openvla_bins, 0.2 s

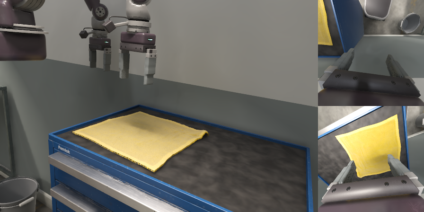R -67 -83 667, -8 96 28, -74 -24 63, 94. L -261 -173 1016, -8 96 28, -74 -24 63, 94. Camera 307, 8 -96 -28

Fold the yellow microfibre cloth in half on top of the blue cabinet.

128 128 128 128 128 128 255 128 128 128 128 128 128 255
